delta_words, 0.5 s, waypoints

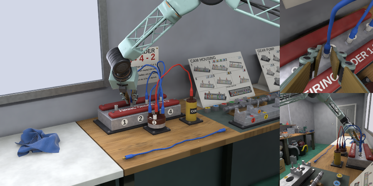R -62 526 1610, 11 74 67, 98 3 -19, 23. Camera 653, -1 29 96, 100 3 0

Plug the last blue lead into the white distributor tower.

R left 3 up 16 near 17 tipnear 1 ccw 1 open 1
